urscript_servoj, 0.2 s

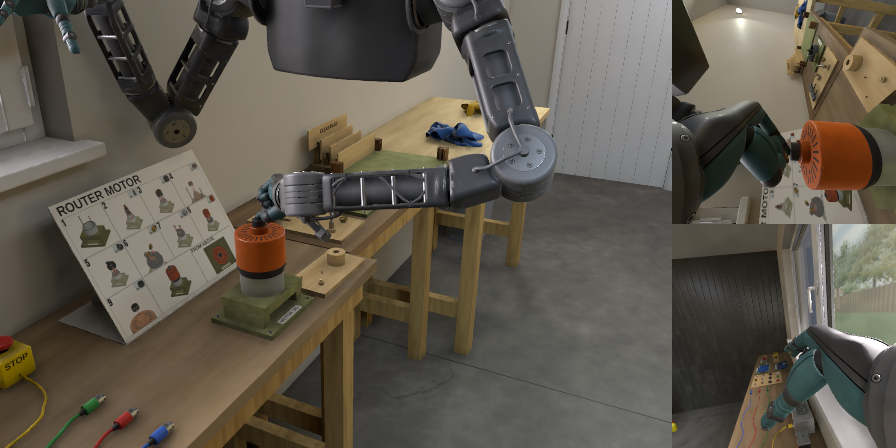R joints 6 27 28 142 49 -78 44, 475 -318 1426, 56 55 -62, 83 -40 39, 96, tips 15 -12 123, 21 106 124, 4 106 125, -13 107 122. L joints 35 35 -80 109 110 -52 -136, 226 -84 1066, 3 -78 -62, 94 23 -24, 0, tips 21 -44 80, 17 -49 125, 6 -44 74, -10 -40 67. Torso joints 757. Base. Camera 1167 596 1548, -81 -43 -40, -47 88 -1
servoj([0.1121, 0.4664, 0.4946, 2.4722, 0.8483, -1.3539, 0.7746]) # right
rq_move(0) # right
set_thumb([0.015, -0.012, 0.123]) # right
set_index([0.021, 0.106, 0.124]) # right
set_middle([0.004, 0.106, 0.125]) # right
set_ring([-0.013, 0.107, 0.122]) # right
servoj([0.6023, 0.6090, -1.3958, 1.9045, 1.9161, -0.9130, -2.3697]) # left
rq_move(255) # left
set_thumb([0.021, -0.044, 0.080]) # left
set_index([0.017, -0.049, 0.125]) # left
set_middle([0.006, -0.044, 0.074]) # left
set_ring([-0.010, -0.040, 0.067]) # left
set_torso([0.757])
set_base([0.000, 0.000, 0.0000])

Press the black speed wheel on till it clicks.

servoj([0.1130, 0.4674, 0.4960, 2.4736, 0.8498, -1.3571, 0.7766]) # right
servoj([0.5947, 0.6050, -1.4048, 1.8858, 1.9035, -0.9122, -2.3750]) # left
set_index([0.017, -0.048, 0.125]) # left
set_middle([0.006, -0.043, 0.075]) # left
set_torso([0.756])
set_base([0.000, 0.000, -0.0001])
